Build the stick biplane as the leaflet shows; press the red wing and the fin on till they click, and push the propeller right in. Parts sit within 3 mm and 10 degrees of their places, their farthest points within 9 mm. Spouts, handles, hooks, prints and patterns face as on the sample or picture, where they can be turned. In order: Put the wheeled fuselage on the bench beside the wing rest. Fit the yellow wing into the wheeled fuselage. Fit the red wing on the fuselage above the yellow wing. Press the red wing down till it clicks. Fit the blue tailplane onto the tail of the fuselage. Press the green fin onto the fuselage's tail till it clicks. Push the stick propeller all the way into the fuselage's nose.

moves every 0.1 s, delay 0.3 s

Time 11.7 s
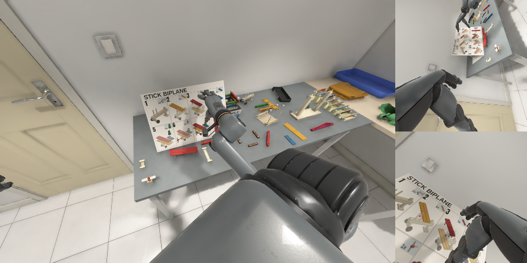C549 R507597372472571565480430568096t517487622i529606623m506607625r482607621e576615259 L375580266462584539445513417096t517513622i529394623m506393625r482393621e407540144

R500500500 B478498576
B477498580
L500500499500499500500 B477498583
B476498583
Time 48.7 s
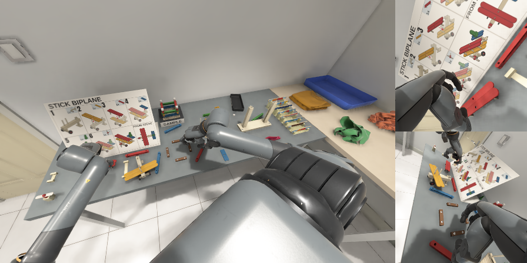C549 R498630342503600503406502535023t517519608i526573609m506544574r487540566e597591294 L383633325458591495527507404024t517481607i526426609m506456575r487460567e405605215

R550512499498485500500
R544516496498486500500
R535518495498488500500
R523517496499491500500
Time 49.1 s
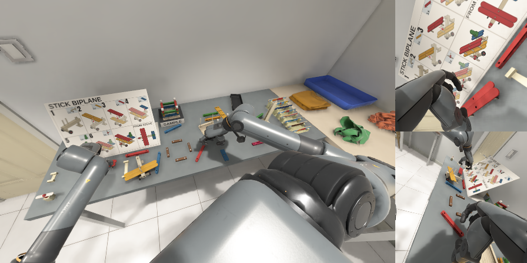C549 R520632345500600502401500513023t517519608i526573609m506544574r487540566e607580282 L383633325458591495526507404024t517481607i526426609m506456575r487460567e405605215

R514513497499494499500
R506508498499497499500
hold
R500500500
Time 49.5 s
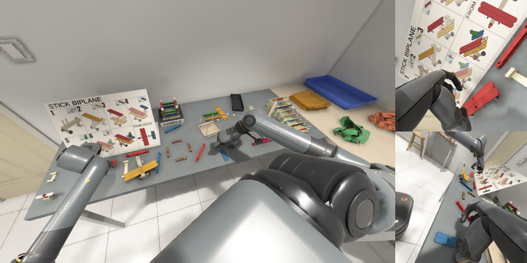C549 R533639343499600501400499497023t517519608i526573609m506544574r487540566e609578276 L383633325458591495526507404024t517481607i526426609m506456575r487460567e405605215

hold
hold
L500502500
L500505500
L500509499
